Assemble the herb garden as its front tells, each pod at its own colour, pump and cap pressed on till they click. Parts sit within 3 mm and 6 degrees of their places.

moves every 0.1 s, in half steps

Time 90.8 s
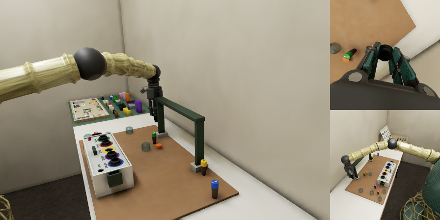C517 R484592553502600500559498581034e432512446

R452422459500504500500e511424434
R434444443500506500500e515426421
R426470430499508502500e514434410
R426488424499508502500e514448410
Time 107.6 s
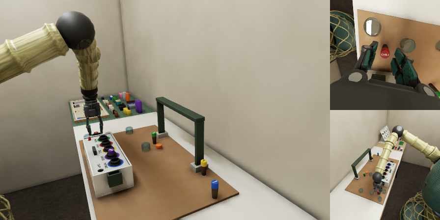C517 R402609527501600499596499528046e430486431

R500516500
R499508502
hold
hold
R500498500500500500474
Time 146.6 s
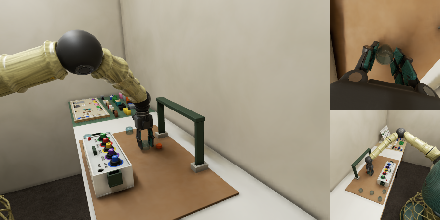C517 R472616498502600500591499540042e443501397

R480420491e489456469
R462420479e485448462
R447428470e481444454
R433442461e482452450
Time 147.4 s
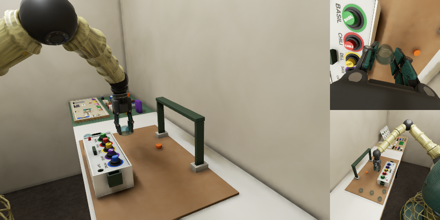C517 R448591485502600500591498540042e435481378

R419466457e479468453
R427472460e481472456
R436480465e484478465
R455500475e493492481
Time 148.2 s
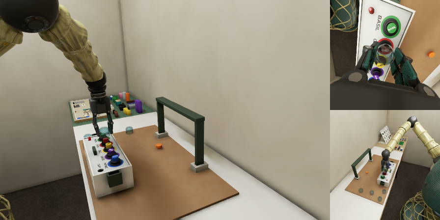C517 R429588474502600500591498540042e431475368

hold
R501512503499500502500
R504524501501500504500
R504528499
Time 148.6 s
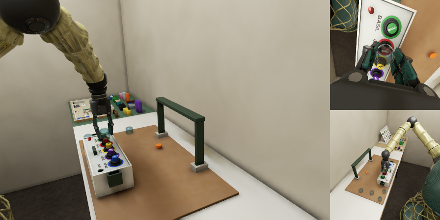C517 R429590475500600501591499540042e432477368

R503528499
R498526499
R497520501e508514502
R499514502e506512500
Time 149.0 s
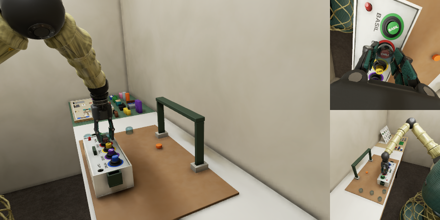C517 R430595475500600501591500540042e433479370

R500510500
R500506500
R498502499500500500511
hold
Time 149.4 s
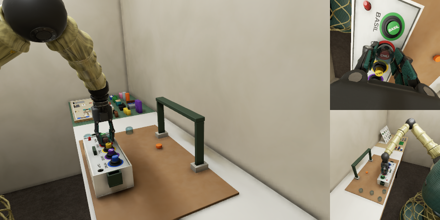C517 R430597474500600501591500540047e434480370

R500500500
hold
hold
hold
R500478500
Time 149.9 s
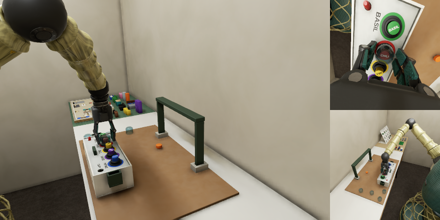C517 R430597474500600501591500540054e434480370

R499454502
R491430508e483470486
R481424519500500500513e482468496
R462456540e491472535
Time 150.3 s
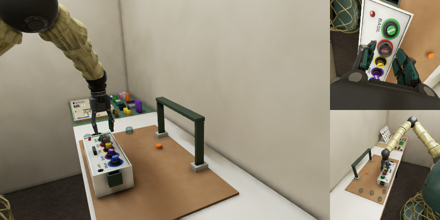C517 R428584476500600501592499540060e431475368

R442498561e499480575
R432524575e505490596
R430530574e503498602
R431530570500500500500e499500601
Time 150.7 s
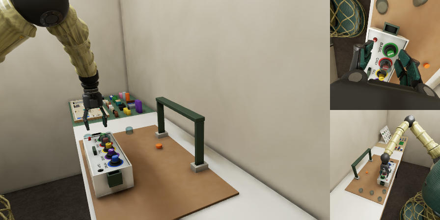C517 R415587491500600500592500540067e431471386

R429530570e497502602
R431530570500500500500e493506601
R433534571e491510600
R444548556e495520589
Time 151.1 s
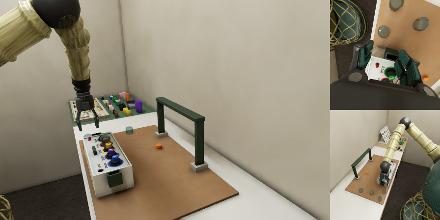C517 R400594506500600500592500540066e429472409

R460556540e498524573
R478554522e501526551
R491542510e503522528
R496524501
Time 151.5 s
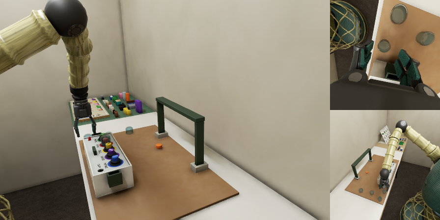C517 R394605512500600500592500540067e429477421

hold
R500500500
hold
R500502500
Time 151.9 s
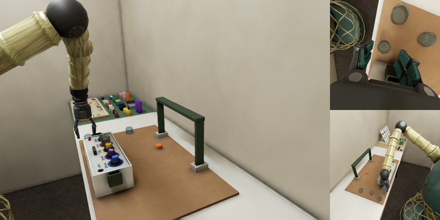C517 R394606512500600500592500540066e429478422

R498518499
R496536499
R498546499e507526519
R500544500e507528517
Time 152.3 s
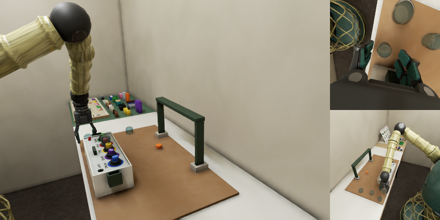C517 R394614512500600500592500540066e430481424

R498536499
R498528499500500500500
R498522499
R500516500
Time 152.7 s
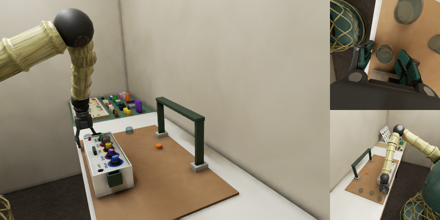C517 R394620511500600500592500540067e431485427

hold
hold
R500498500500500500475
R500500500
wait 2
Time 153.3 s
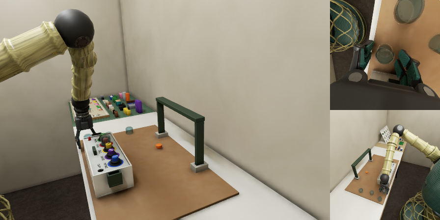C517 R394620511500600500592500540066e431485428

hold
hold
hold
hold
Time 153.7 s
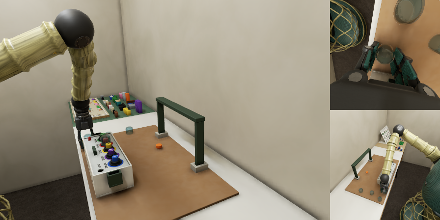C517 R394620511500600500592500540043e431485428

hold
hold
R500476500
R500448500e497474476
R503420499e493460462
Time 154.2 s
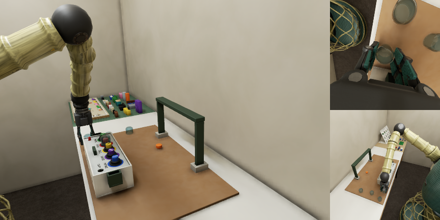C517 R394613511500600500592500540043e430482425

R506406496e493456451
R516400488e492452441
R531404476e494458429
R550420463e500470416
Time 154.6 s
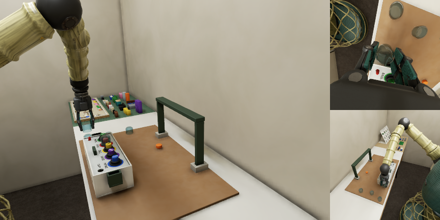C517 R399592508500600500592500540043e429472413

R564436451e505482407
R575452442e508492404
R581468438498500499500e509502406
R578484441e509510419
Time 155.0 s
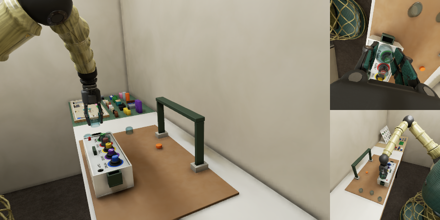C517 R415582495500600500592500540043e430470392

R567500448e509514434
R542520467
R519532485
R506524496
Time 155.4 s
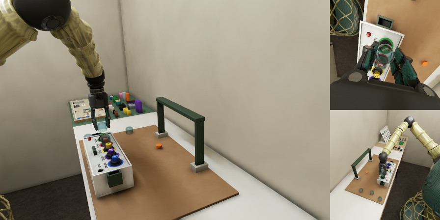C517 R423587489500600500592500540043e432474383

R500508500
hold
hold
R499512502
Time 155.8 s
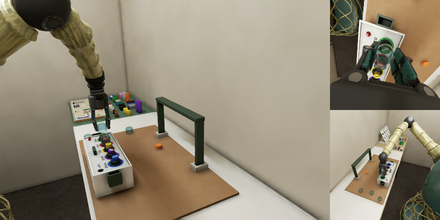C517 R423587489500600500592500540043e432474383

R499524502
R497530501
R498530499e509518505
R498526499
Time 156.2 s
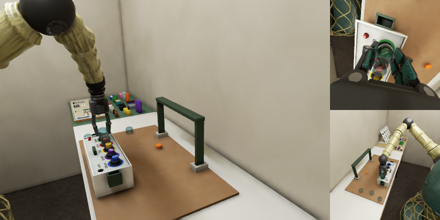C517 R423594489500600499592500540043e433477385

R500520500
R499514502
R497510501
hold
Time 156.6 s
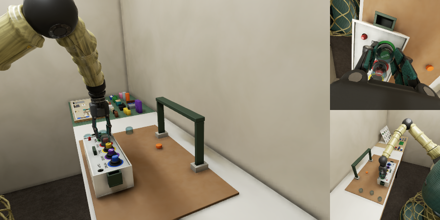C517 R423597489500600499592500540043e434478387

R500502500502500501510
hold
R500500500500500500500
hold
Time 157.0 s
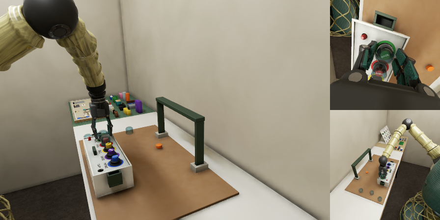C517 R423597489500600500592500540053e434479386

hold
hold
R500480500
R499456502
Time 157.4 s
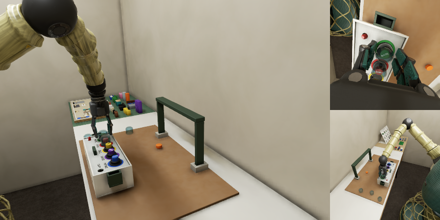C517 R423594489500600500592500540053e434478386

R497432510e488474486
R495428522500500500513e487474496
R492462550e492484537
R489504579e500502580
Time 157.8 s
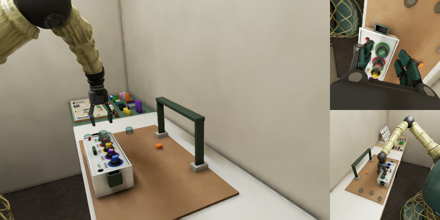C517 R422583496500600500592500540066e431473387

R486530594e505518601
R486538596e503524602
R486538590e500528599
R486538590e497530594
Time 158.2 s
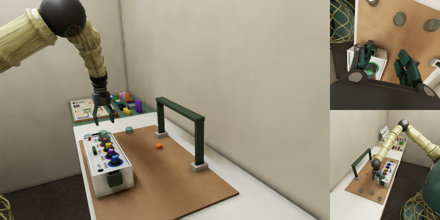C517 R419591516500600499592501540066e432477409

R485538592e495534593
R485538592e491536592
R488540582e491536581
R491540568e490534570
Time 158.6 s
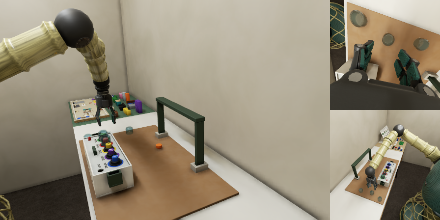C517 R416599535500600499592501540066e430485428

R495540542e495530547
R496538520e500524525
R498522506
hold
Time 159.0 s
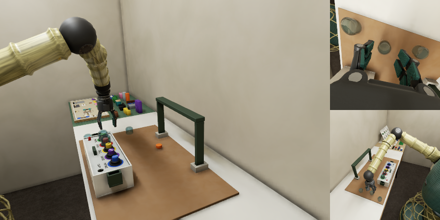C517 R416606539500600500592500540066e430490436

hold
hold
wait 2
R501500498
hold
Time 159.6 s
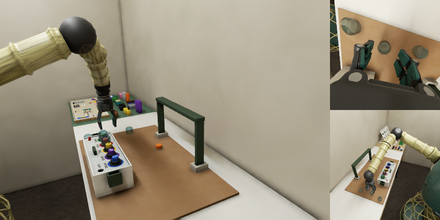C517 R416606539500600500592500540066e430490435

hold
hold
R501520498
R499538497
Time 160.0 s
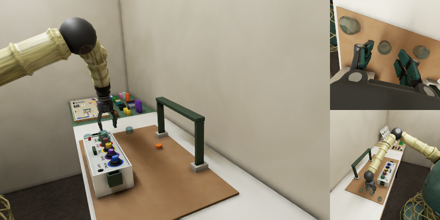C517 R416608539500600500592500540066e430490436

R499546497
R500542500e505526510
R498538499e506526508
R498532499e504520508
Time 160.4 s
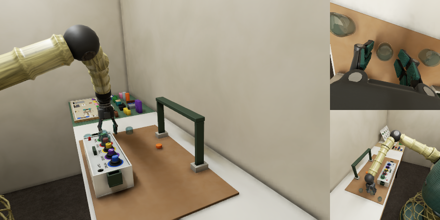C517 R416617538500600500592500540066e431496438

R500522500
R498514499
R498506499
hold
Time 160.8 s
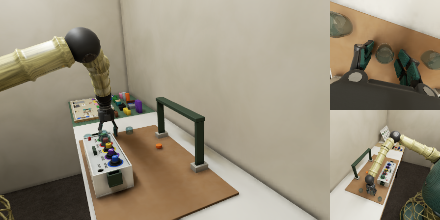C517 R416620538500600500592500540066e431498439

hold
R499500502500500500476
hold
hold
hold
